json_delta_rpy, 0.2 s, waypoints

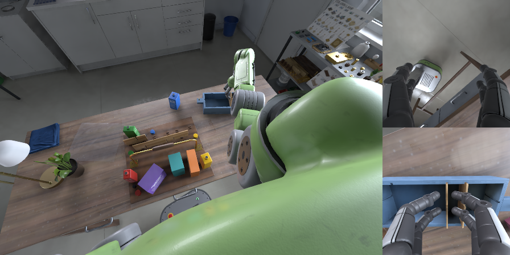R 506 -566 86, 0 -2 -100, -46 -89 2, 22, tips 19 -19 147, 18 18 146, -18 19 146, -18 -19 147. L 64 596 125, 0 0 -100, 89 45 0, 126, tips 18 74 147, 18 -74 147, -18 -74 147, -18 74 147. Base. Head -30 60. Camera 90 -34 769, 43 -25 -87, -50 -87 0

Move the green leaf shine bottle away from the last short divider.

{"right": {"position": {"x": 2.1, "y": 22.3, "z": 22.0}, "rotation": {"roll": 0.1, "pitch": 0.1, "yaw": -3.6}, "grip": 0.40, "thumb": {"thumb_x": 0.0, "thumb_y": -13.9, "thumb_z": 0.0}, "index": {"index_x": 0.0, "index_y": 15.1, "index_z": 0.0}, "middle": {"middle_x": 0.0, "middle_y": 14.9, "middle_z": 0.0}, "ring": {"ring_x": 0.0, "ring_y": -15.1, "ring_z": 0.0}}, "left": {"position": {"x": -0.2, "y": 0.3, "z": -0.2}, "rotation": {"roll": -0.1, "pitch": 0.0, "yaw": 0.0}}, "base": {"forward": 0.1, "left": 0.0, "turn_left": 0.0}}
